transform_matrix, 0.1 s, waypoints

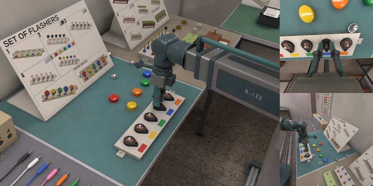R 542 -145 44, 0 0 -100, -1 -100 0, 20. Camera 213 649 771, 35 -69 -63, -86 -50 6
matrix: 1.000 -0.007 0.002 0.542 -0.007 -1.000 0.001 -0.145 0.002 -0.001 -1.000 0.044; gripper: 0.020

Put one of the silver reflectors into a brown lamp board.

matrix: 1.000 -0.007 0.002 0.552 -0.007 -1.000 0.001 -0.162 0.002 -0.001 -1.000 0.059; gripper: 0.039
